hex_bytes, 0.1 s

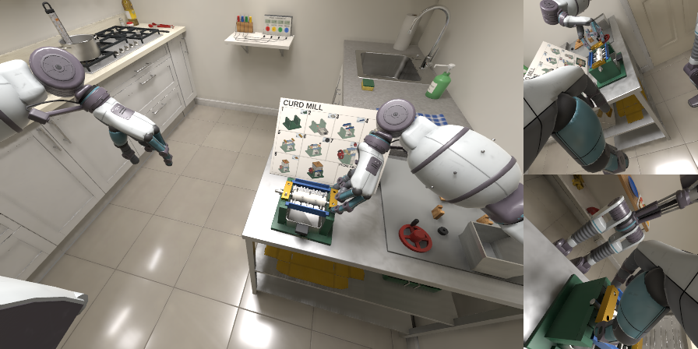R 224 515 367, -42 90 13, -29 0 -96, 42, tips 22 16 153, 21 100 155, 9 56 78. L -308 414 423, 0 100 1, -100 0 7, 50, tips 21 -9 153, 21 -106 155, 9 -54 92. Base. Camera 1546, 0 75 66, 100 0 0

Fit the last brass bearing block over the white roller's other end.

80D7FF81D800800800C6F800800800800800800800800800800800800800800800939800800800800800800800800800800800800
